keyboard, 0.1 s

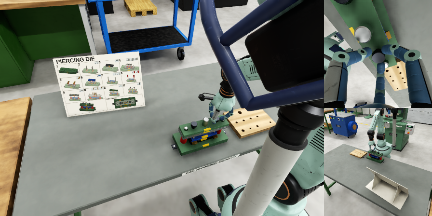R 264 614 527, -1 100 0, 60 1 80, 30, tips 0 -23 146, 22 4 145, -17 18 146. Base. Camera 759, 2 73 69, 100 -3 0

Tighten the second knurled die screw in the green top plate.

> r5 z3 index 0 2 0 middle -1 -1 0
